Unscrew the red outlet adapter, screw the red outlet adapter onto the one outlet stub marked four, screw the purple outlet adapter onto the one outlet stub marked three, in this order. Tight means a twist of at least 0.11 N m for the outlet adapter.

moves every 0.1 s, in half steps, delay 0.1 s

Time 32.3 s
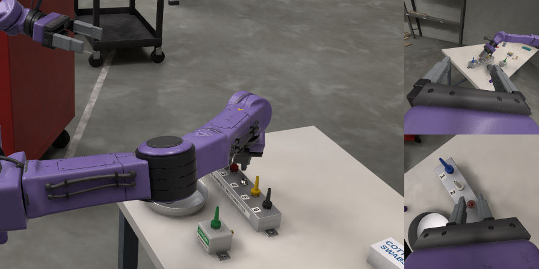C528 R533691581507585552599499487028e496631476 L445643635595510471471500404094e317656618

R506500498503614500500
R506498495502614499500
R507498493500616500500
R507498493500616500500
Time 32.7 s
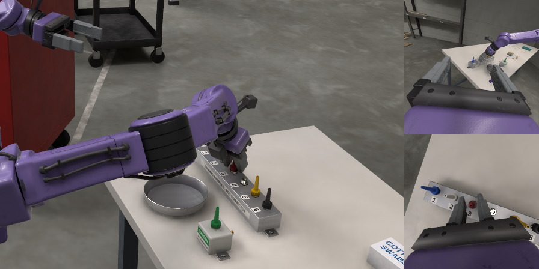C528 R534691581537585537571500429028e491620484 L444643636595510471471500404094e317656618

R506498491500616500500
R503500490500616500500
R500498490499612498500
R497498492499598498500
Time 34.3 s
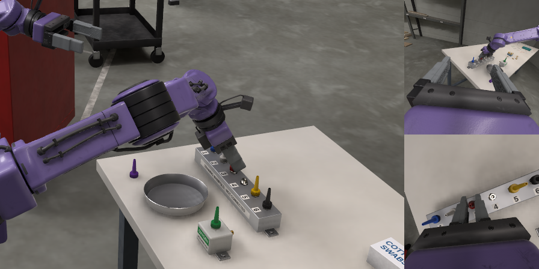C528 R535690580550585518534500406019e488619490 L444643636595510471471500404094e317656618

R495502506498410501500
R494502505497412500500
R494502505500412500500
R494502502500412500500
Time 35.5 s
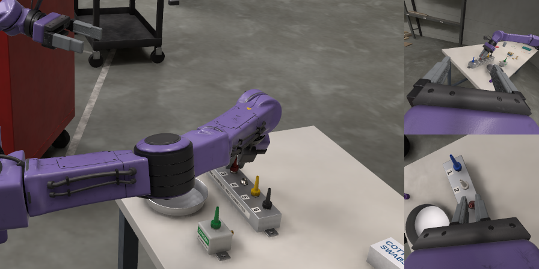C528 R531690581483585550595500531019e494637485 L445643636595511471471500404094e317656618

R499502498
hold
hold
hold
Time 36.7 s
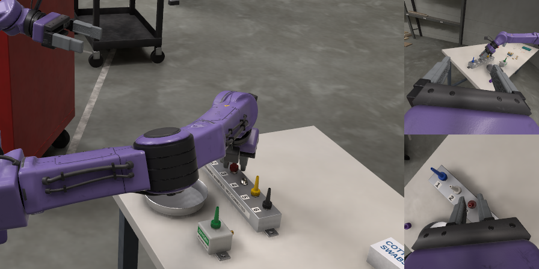C528 R533691581520585549593500463028e495627477 L444643636595510471471500404094e317656618

R506498495502614499500
R507498493500614500500
R505498494500614500500
R506498491500616500500
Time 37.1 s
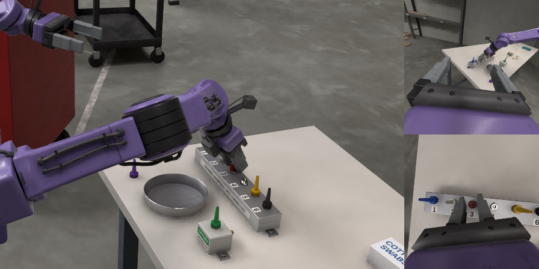C528 R534691580545585527551500414028e489619488 L445643636595511471471500404094e317656618

R504498492499616498500
R500498490499612498500
R497500492500598500500
R494498495500580500500
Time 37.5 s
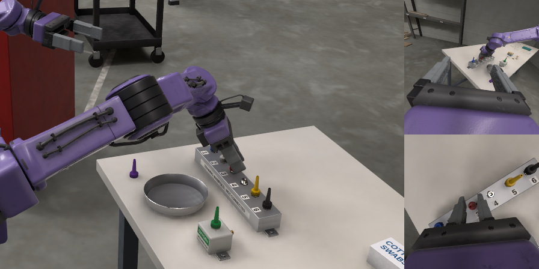C528 R535690579553585495490500401028e480621505 L445643636595511471471500404094e317656618

R493500497500554500500
R496500498500528500472
R499500498500500500500
R500500500500474500500
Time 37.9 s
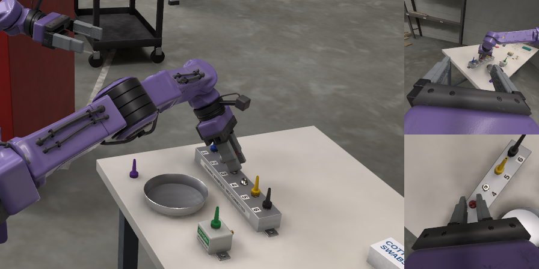C528 R535690578550585483468500405019e476626512 L444643636595511471471500404094e317656618

R501500504500448500500 L500500500
R502500506500428500500e539452430
R500500507500416500500
R499500508498412501500
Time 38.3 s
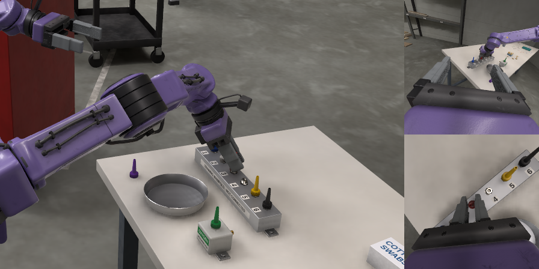C528 R535690579553585502503501400019e482619501 L444643635595510471471500404094e317656618

R497500507498412501500
R497500507498412501500
R497500507500412500500
R496500505499412498500
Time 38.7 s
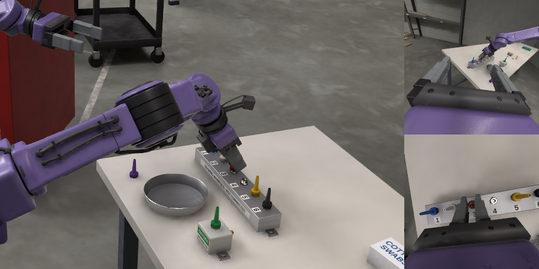C528 R534690580545585528553501415019e489618488 L444643636595510471471500404094e317656618

R495500506499412498500
R494500505499412498500
R495500504500412500500
R494500502500412500500
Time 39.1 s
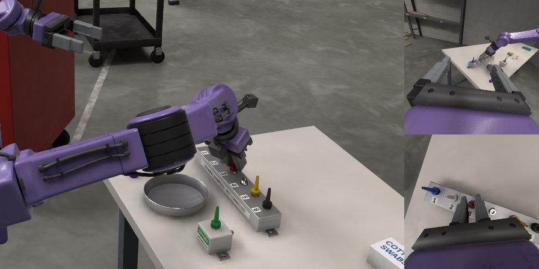C528 R533690581525585547588500452019e494624478 L445643636595511471471500404094e317656618

R494500502499412498500
R493500500500412497500
R493500500502412499500
R494500499502414499500
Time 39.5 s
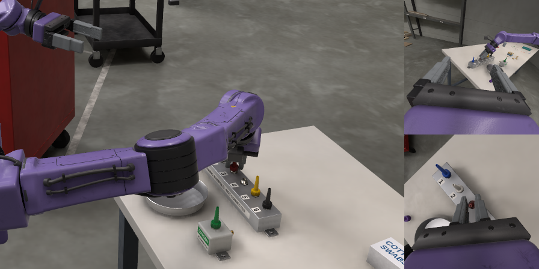C528 R532690581498585553600501502019e496633478 L445643636595511471471500404094e317656618

R494500499502424499500
R496500498502440499500
R497500500502462499500
hold
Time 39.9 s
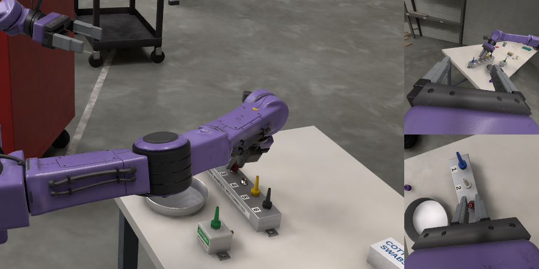C528 R531690581479585549592501539019e493637487 L445643636595511471471500404094e317656618

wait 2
R502500499
hold
R502500499500510500510
R504502499500526500509
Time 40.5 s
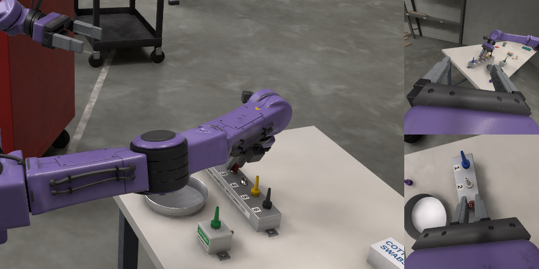C528 R531690581477585548591501542019e493637488 L444643636595510471471500404094e317656618

R506502501499552498500
R507500500499580498500
R506498501502598499500
R504496499502608499500
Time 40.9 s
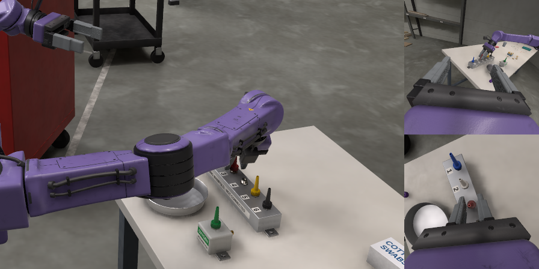C528 R533691581495585552599500510028e495633478 L445643636595511471471500404094e317656618

R506498498503610500500
R506498498503612500500
R508500497503612500500e470432551
R506498495500612500500e461440572
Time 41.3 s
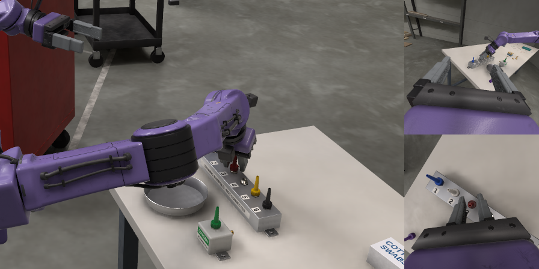C528 R533690581527585545586500449028e493622480 L444643636595510471471500404094e317656618

R507498493500614500500e454454587
R506498491500614500500
R504498492499614498500
R503498490499614498500
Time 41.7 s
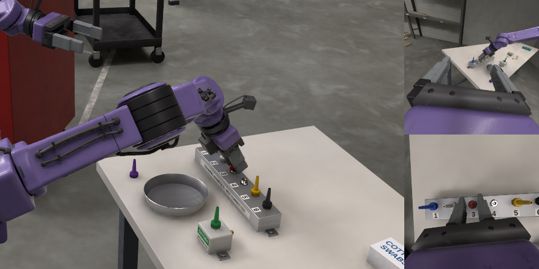C528 R535690580549585520537500407028e485617495 L444643636595510471471500404094e317656618

R499498491499604498500
R495498494500590500500
R493500497500566500500
R494500499500542500500
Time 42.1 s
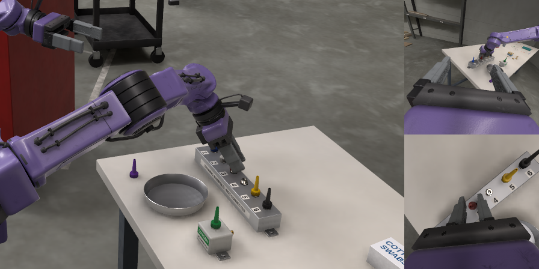C528 R535690579552585489480500402028e477623510 L444643636595511471471500404094e317656618

R496500498500514500472
R500500500500488500500
R502500503500460500500
R502500506500438500500
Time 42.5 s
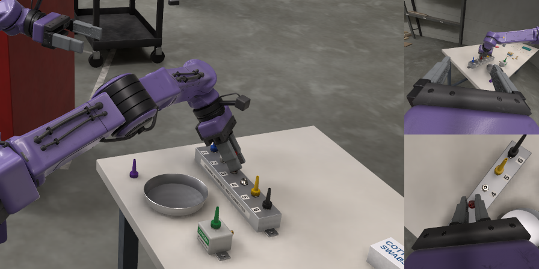C528 R535690578551585486473500404019e477623510 L444643636595511471471500404094e317656618

R502500506500422500500
R500500507500414500500
R500500507500412500500
R499500508500412500500
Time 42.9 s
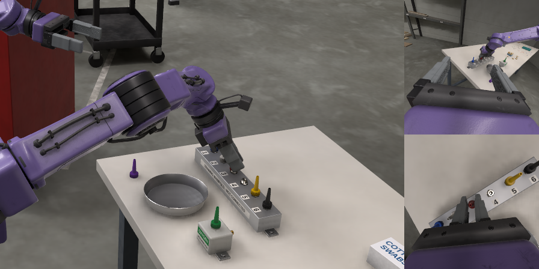C528 R535690579552585509517500401019e484617496 L444643635595510471471500404094e317656618

R497500507500412500500
R497500507500412500500
R496500505500412500500
R496500505500412500500
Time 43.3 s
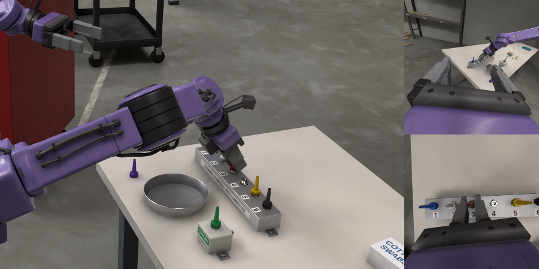C528 R534690580541585534563500422019e491619483 L444643636595510471471500404094e317656618

R495500504499412498500
R495500504499412498500
R495500504502412499500
R494500502502412499500
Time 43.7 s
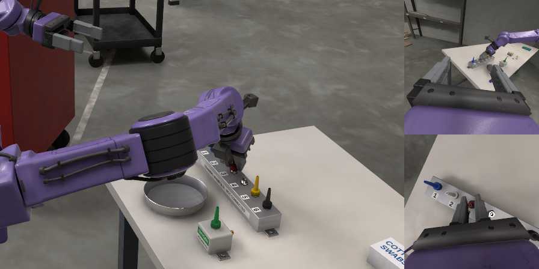C528 R533690581519585549593500463019e495627477 L445643636595511471471500404094e317656618

R494500502502412499500
R493500500502412499500
R494500499502420499500
R494500499502432499500
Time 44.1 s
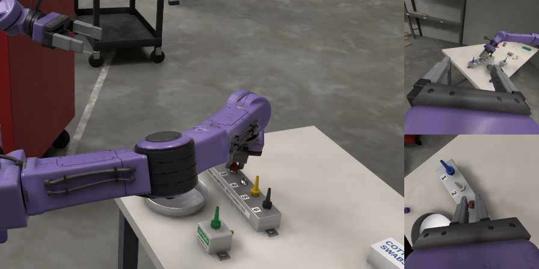C528 R532690581492585552599501514019e495635481 L444643636595511471471500404094e317656618

R497500500502452499500
R497500500502472499500
R500500500
hold
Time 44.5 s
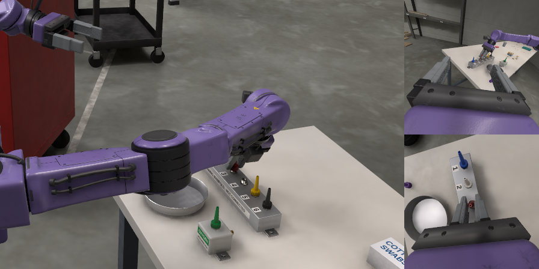C528 R531690581479585548592500540019e493637487 L444643636595511471471500404094e317656618

hold
hold
R503500500500518500510
R504500502500540500509
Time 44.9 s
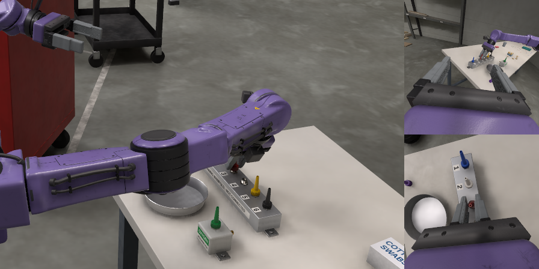C528 R531690581479585549592501539019e493637487 L444643636595510471471500404094e317656618

R507500500502568499500
R507498500502590499500
R507498500502602499500
R504498499502608499500e492432486
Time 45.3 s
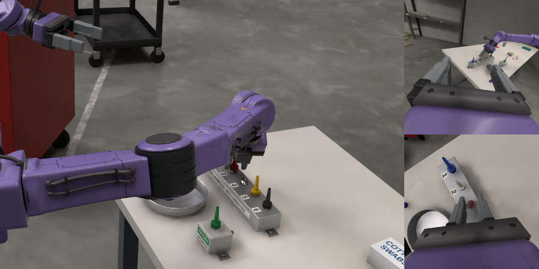C528 R533690581504585552600500493028e496631477 L445643635595511471471500404094e317656618

R504498499501610502500
R505500496501610502500
R506500495501612502500
R507500493502612499500
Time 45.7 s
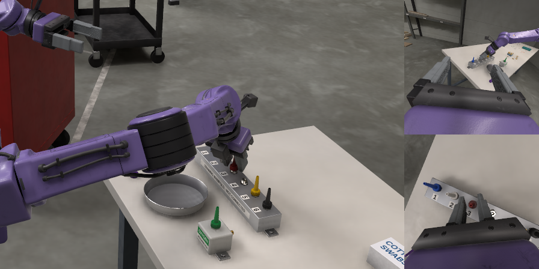C528 R534690581534585540576500435028e492620482 L444643636595510471471500404094e317656618

R507498493502612499500
R506498491499612498500e446484600
R504496492499612498500
R501498492499610498500
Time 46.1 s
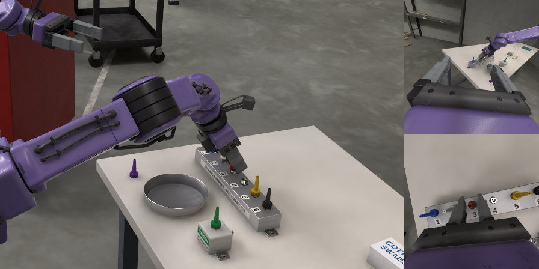C528 R535690579552585512522500402028e484616497 L444643636595511471471500404094e317656618

R498498494500596500500
R494500495500578500500
R493500497501552502500
R495500496500528500472
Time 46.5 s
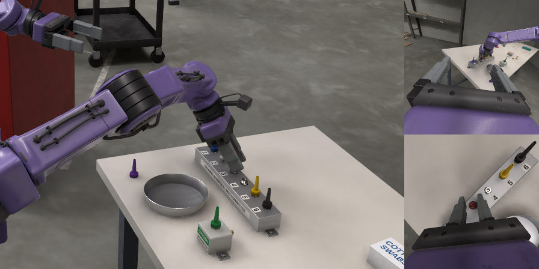C528 R535690579551585486474500404028e476623511 L444643636595511471471500404094e317656618

R499500498500500500500
R501500502500474500500
R501500504500450500500
R500500507500430500500
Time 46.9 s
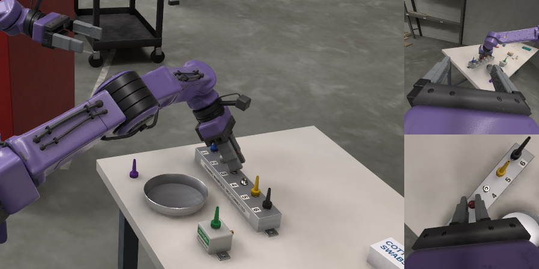C528 R535690579552585491482500402019e478621508 L444643636595510471471500404094e317656618

R500500507500418500500
R499500508498414501500
R497500507498414501500
R497500507498414501500
